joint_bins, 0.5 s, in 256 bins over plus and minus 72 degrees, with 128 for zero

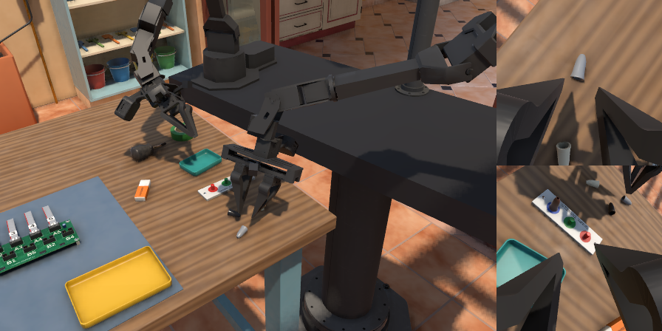R joints 20 17 112 62 51 19, 417 -191 101, 1 73 -68, 65 51 56, 27. L joints 56 49 58 -27 63 -101, 462 25 42, 44 6 -89, 22 -97 5, 27. Camera 898 479 575, -57 -59 -57, -70 71 -4

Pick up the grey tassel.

126 129 128 133 131 131 105 128 129 128 127 127 129 104
